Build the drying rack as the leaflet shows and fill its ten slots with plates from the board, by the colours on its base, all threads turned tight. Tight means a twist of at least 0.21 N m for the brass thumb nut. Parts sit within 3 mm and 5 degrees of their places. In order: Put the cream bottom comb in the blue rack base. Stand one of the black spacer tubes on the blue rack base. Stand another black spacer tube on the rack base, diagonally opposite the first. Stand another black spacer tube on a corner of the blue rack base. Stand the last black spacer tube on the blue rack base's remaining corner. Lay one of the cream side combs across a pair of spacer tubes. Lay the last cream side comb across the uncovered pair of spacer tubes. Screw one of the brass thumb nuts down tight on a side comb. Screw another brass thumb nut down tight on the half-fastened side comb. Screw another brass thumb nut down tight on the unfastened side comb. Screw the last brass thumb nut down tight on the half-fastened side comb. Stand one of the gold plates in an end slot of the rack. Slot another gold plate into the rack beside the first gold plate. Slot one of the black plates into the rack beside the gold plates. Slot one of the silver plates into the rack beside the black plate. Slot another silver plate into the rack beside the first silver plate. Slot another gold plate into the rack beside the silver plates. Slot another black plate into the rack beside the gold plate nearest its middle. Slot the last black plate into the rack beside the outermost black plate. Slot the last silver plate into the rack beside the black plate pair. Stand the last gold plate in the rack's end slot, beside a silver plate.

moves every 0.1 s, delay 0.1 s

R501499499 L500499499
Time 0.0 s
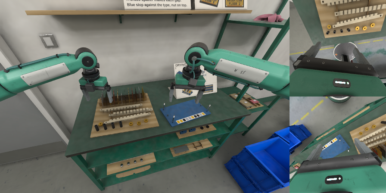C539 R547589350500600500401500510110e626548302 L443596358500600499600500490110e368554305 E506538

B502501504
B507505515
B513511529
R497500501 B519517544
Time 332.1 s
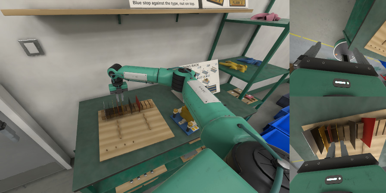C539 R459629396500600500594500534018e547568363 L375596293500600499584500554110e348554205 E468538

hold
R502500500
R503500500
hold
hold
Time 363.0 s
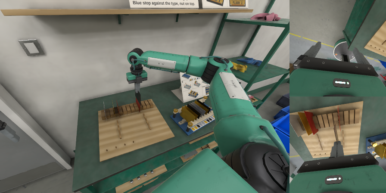C539 R493606390500600500592500538000e579555360 L375596293500600499584500554110e348554205 E468538

R558499501
R558499500500498500500
R557499500
R558499501500499500500
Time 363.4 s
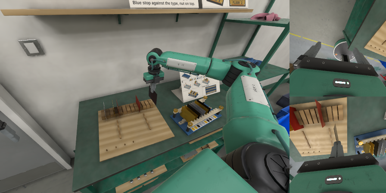C539 R520606391500600501591500541000e604556349 L375596293500600499584500554110e348554205 E468538

R557499501499498499500
R557499500
R557499500500499500500
R557499500500499500500
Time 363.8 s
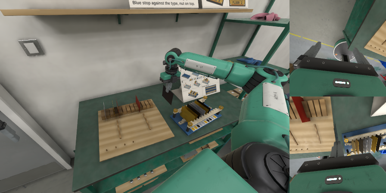C539 R544606392500600500590500543000e620559338 L374596293500600499584500554110e348554205 E468538

R557499501500498500500
R557499501
R557499501500498499500
R557499500
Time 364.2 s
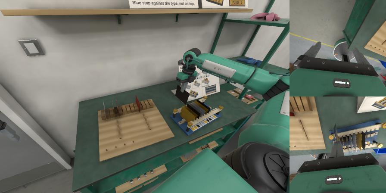C539 R567606393500600500589500545000e631561325 L374596293500600499584500554110e348554205 E468538

R557499500500499500500
R557499500500499500500
R557500501500498500500
R555503501e511505479
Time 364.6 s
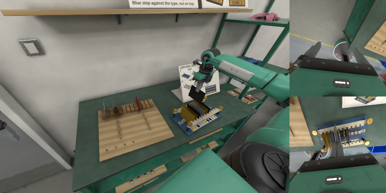C539 R591606394500600499588500547000e639563314 L374596293500600499584500554110e348554206 E468538

R548515500501499499500e510507482 Le500498501
R538526500501499499500
R523530500
R510527499
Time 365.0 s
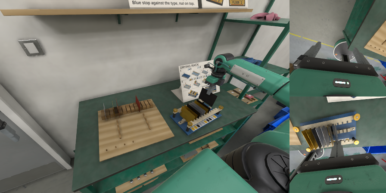C539 R608615395500600500587500548000e642565308 L374595293500600499584500554110e348553206 E468538

R501518499
R499509498500500500500
hold
hold
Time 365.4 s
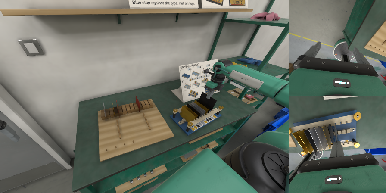C539 R608621394500600500587500549000e643564307 L374596293500600499584500554110e348553205 E468538

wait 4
R498498499
hold
hold
hold
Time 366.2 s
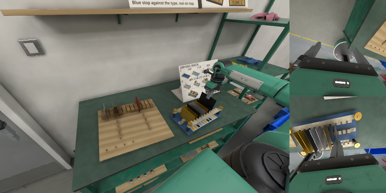C539 R608621395500600500587500549000e643564307 L374595293500600499584500554110e348553205 E468538

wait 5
R500501498
R500503498
R500503498
R499502499
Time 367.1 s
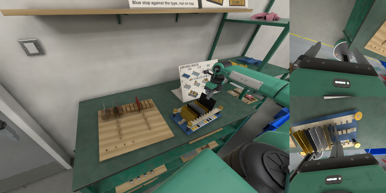C539 R608622394501600500587500549000e643564307 L374595293500600499584500554110e348553205 E468538

R499502499
R499503499
R500502499
R500501499
